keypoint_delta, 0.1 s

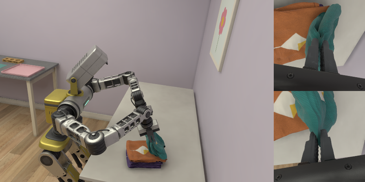R 150 756 1013, 33 92 19, 92 -36 13, 6. L 130 756 1152, 38 92 -9, 92 -39 -11, 6. Base. Camera 1735, 3 41 91, 100 -8 0

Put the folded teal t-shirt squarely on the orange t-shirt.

R484507497507498503496502501 L484508497497500501508496500 B500500500
